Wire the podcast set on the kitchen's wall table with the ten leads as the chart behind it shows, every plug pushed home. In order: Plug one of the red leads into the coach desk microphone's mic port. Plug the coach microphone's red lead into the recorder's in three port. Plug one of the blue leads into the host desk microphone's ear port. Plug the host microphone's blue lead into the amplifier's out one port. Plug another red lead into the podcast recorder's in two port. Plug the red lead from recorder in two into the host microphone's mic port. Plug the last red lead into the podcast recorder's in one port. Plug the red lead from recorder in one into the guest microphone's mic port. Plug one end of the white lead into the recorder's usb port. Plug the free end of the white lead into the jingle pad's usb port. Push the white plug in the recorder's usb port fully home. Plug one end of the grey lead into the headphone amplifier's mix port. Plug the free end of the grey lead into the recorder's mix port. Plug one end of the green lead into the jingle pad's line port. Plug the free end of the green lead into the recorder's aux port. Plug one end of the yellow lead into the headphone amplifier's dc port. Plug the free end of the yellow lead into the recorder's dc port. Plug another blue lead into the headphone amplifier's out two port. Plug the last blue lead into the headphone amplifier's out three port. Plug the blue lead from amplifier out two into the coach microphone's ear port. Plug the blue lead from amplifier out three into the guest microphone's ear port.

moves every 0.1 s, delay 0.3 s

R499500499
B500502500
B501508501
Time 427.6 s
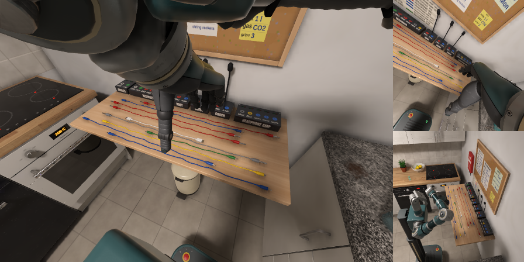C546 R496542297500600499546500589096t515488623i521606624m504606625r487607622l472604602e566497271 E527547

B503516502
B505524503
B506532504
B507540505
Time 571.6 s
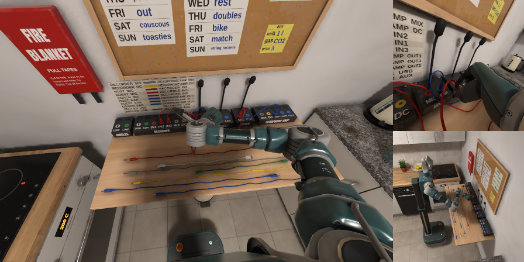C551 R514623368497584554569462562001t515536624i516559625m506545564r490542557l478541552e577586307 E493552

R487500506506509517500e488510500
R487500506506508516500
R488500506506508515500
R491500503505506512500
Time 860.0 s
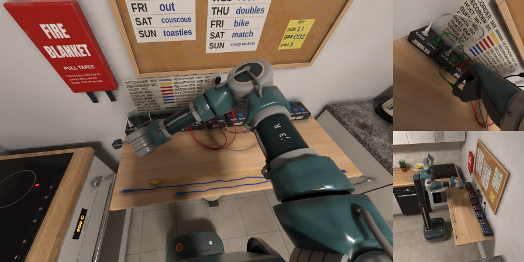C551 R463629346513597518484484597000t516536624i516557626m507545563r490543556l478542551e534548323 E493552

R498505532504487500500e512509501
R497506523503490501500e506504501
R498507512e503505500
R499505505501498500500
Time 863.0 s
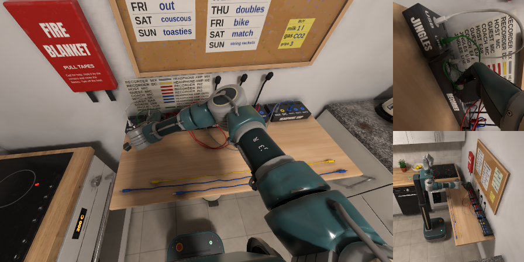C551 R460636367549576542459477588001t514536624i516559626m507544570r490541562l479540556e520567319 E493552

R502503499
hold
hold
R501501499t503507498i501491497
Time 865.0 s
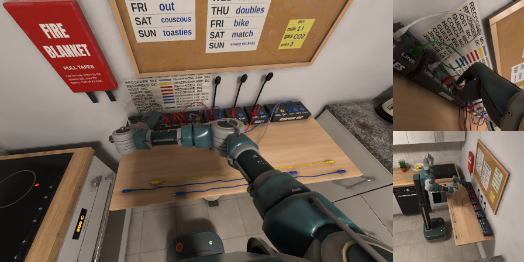C551 R459623359537584540503456590000t516536624i516558626m506544565r490542558l479541553e524587313 E493552

R500494494505512515500
R498495494505512516500e496496501
R496497496505511516500e494473511
R496498499505511515500t501507498r500500501e493469512
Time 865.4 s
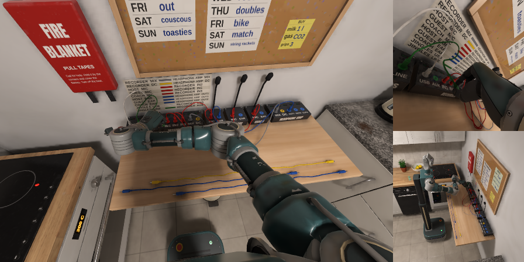C551 R459621357525587542527452584001t516536624i516558626m506544566r490542558l478541553e523589312 E493552

R497500502505512515500t501508497i501492497r500501500e494483505
R498501502505512516500t501507498i501493498m500500499
R499502504505512516500m501500500
R500503505505512516500i501494498e499509496
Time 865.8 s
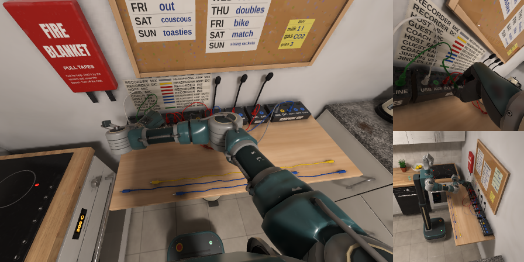C551 R458620357514588545548454575001t516536624i516558626m506544566r490541559l478541553e522581315 E493552

R499503505505511516500m500500501
R499502505506511516500
R499503505506511515500
R499503505505512515500
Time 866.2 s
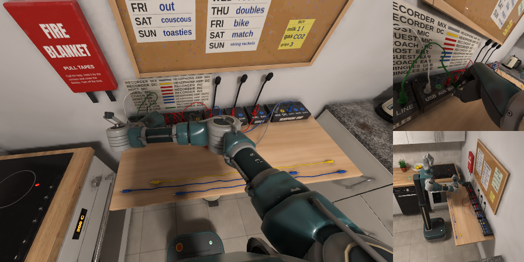C551 R457621359501587550569463562001t516536624i516558626m507544566r490542559l478541553e521584314 E493552

R499503505505512516500
R499503505506511516500e498505497
R499503505506511515500e498503498
R499503505505511515500e497505497
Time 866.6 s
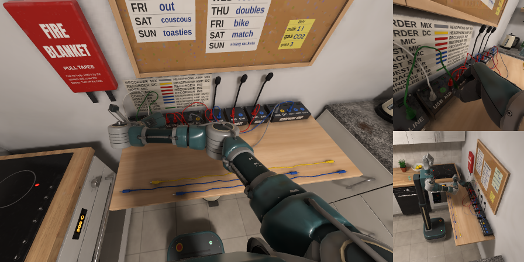C551 R456623363490581558586478545001t516536624i516558626m506544566r490542559l478541553e520589311 E493552

R499504504504510514500
R499502503504508511500
R499501501503505507500
hold
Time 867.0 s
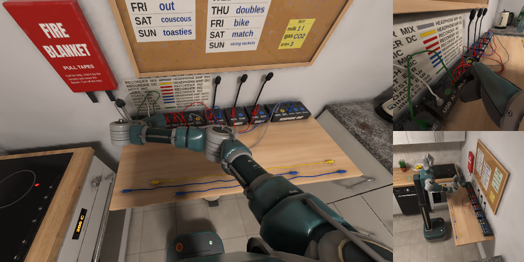C551 R455624365483574565595495530001t516536624i516558626m506544566r490542559l478541553e519591310 E493552

R500500500500501501500
hold
R500499499
hold
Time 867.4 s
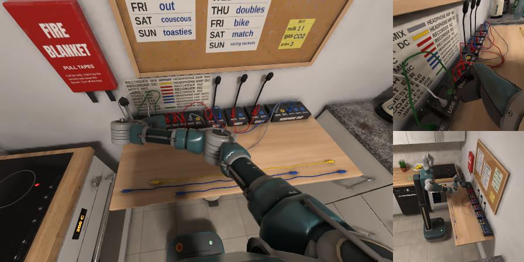C551 R455624366482571568597500526001t516536624i516558626m506544566r490542559l478541553e518592309 E493552

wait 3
R498502506502500500500t501508498i501492498r500499501
R497504513504500499500t501512496i502487496r500499500
R496506518505500499500t502515495i503484495m500500498r500500499l500500499
R495506517505500499500m500500497r500501498l500500498
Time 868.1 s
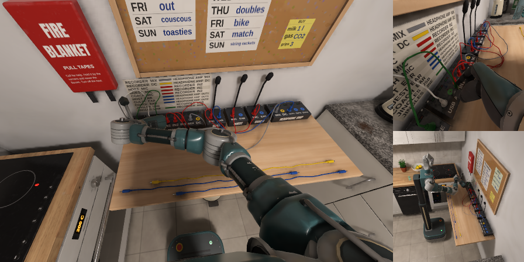C551 R455624366482571568597501525001t516536624i516558626m506544566r490542559l478541553e518592309 E493552

R497507511t502516494i503483493r500501498l500501498
R499507504t502515495i502485494r500501498
hold
Rm500501499
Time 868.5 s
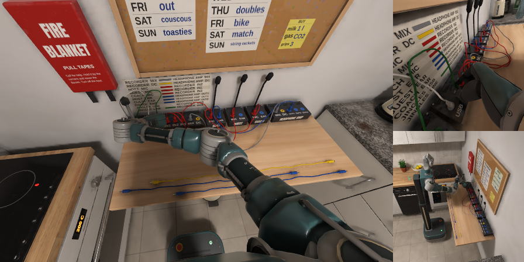C551 R453626374483567572597498525000t516536624i517558626m506545564r490542558l478541552e514591308 E493552

hold
hold
hold
hold
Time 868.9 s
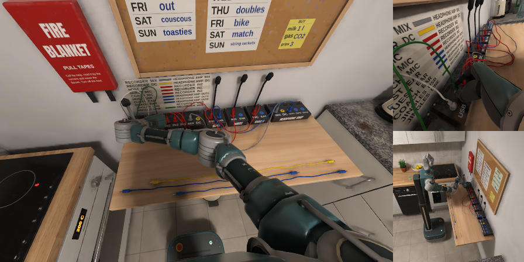C551 R453628374483566573597498525000t516536624i517558626m507545563r490543556l478542551e514592308 E493552

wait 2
R501502498500500499500
R501504498500500498500
R500505498
R499504499
R500504499t502517494i501484494
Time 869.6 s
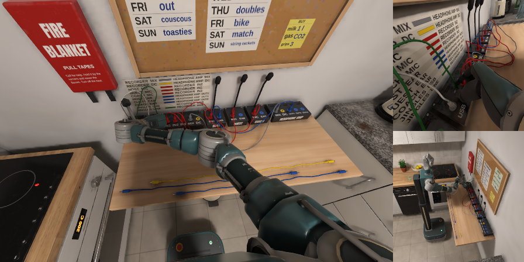C551 R454629374484567573597496525000t516536624i517558626m507546563r490543556l478542551e514592308 E493552

Rt502520492i502481492
Rt502523491i503478491
R500504499t503525489i505475489
Rt503528487i505473487
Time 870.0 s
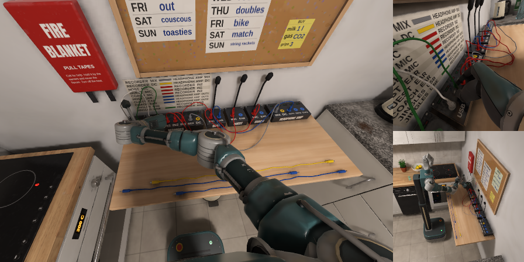C551 R453629375484566573597496525000t516536624i516557626m507545563r490543556l478542551e513592308 E493552

R500503499499500500500t503530485i504469484
Rt503529486
hold
hold
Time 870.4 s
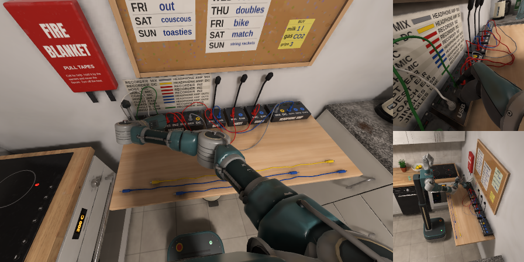C551 R453629375484567573597496525000t517538624i516558626m507545563r490543556l478542551e513592308 E493552

R500502498
R500499498
R500497498500500500500
R499495498502500502500e502497502
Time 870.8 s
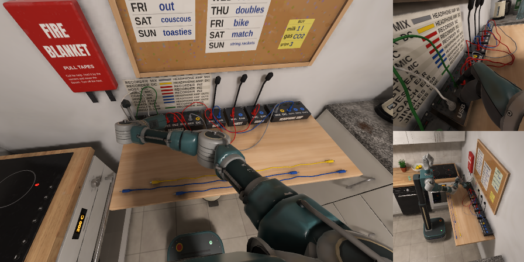C551 R453629375484567573597496525000t517538624i516558626m507545563r490543556l478542551e513592308 E493552

R500495497t502522491i504477490l500500499
Rt501513495i503485494m500500499r500501499
R500499498
hold
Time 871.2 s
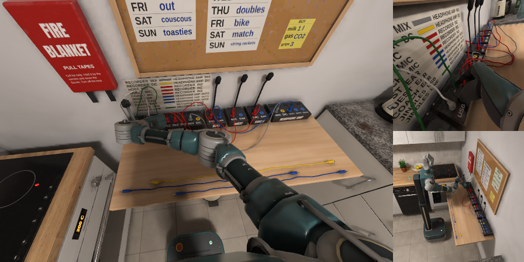C551 R453628374483566573597497525000t517537624i516558626m507545563r490543556l478542551e514592308 E493552

R499499499501500500500
hold
hold
R500500499499500500500
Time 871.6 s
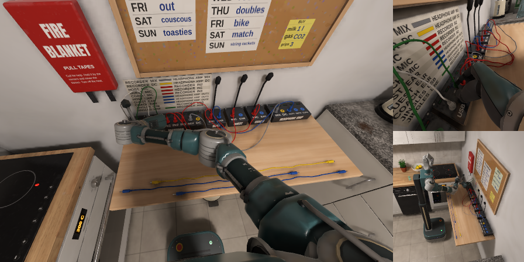C551 R453628374483565574597497525000t516537624i517558626m507545562r490544555l478542550e514592308 E493552

R500501499497500500500
R500502500495500500500
R500503500
R500503499
R500504498
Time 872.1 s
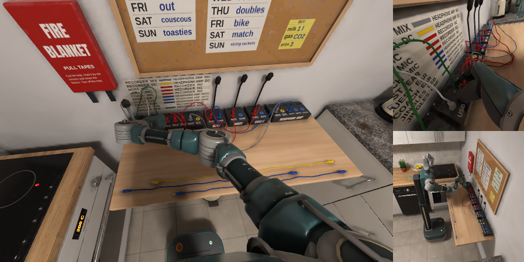C551 R453629374483567572597498525000t516537624i517558626m507545562r490544555l478542550e514592308 E493552

R500503499
hold
hold
Rt502517494i502482493m500500501l501500501
